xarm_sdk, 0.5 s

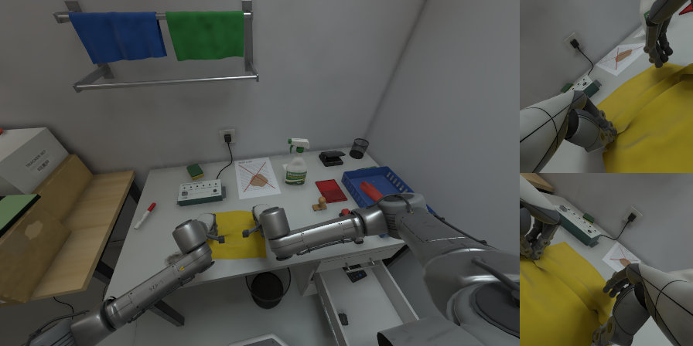R 541 -98 775, 3 0 -100, 100 4 3, 66, tips 12 9 134, 25 91 135, 6 92 136, -11 92 132. L 557 90 752, 3 -1 -100, -98 17 -3, 0, tips 18 -47 134, 26 -52 135, 6 -54 136, -11 -52 131. Base. Head -11 43. Camera 135 -17 1456, 72 -15 -68, -20 -98 0
right.set_servo_cartesian([540.9, -97.8, 775.3, 178.2, 0.0, 92.3])
right.set_gripper_position(539)
right.move_thumb(11.9, 9.5, 133.7)
right.move_index(25.2, 91.3, 135.0)
right.move_middle(6.2, 91.6, 135.7)
right.move_ring(-11.4, 92.5, 131.6)
left.set_servo_cartesian([556.8, 90.2, 751.6, -178.1, -0.2, -99.8])
left.set_gripper_position(0)
left.move_thumb(18.0, -47.1, 133.8)
left.move_index(26.5, -51.9, 135.0)
left.move_middle(5.8, -53.7, 135.6)
left.move_ring(-11.1, -51.8, 130.9)
base.move(0.0, 0.0, 0.0)
head.move(-11.5, 42.9)

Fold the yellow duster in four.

right.set_servo_cartesian([541.4, -97.5, 771.0, 178.3, 0.0, 92.3])
right.move_thumb(11.8, 9.8, 133.7)
right.move_index(25.3, 91.3, 134.9)
right.move_middle(6.3, 91.8, 136.2)
right.move_ring(-11.4, 92.7, 131.6)
left.set_servo_cartesian([556.6, 91.1, 747.5, -178.3, -0.1, -99.7])
left.move_thumb(21.0, -74.4, 120.8)
left.move_index(19.9, -35.5, 126.5)
left.move_middle(5.7, -43.5, 130.5)
left.move_ring(-11.1, -51.7, 130.9)
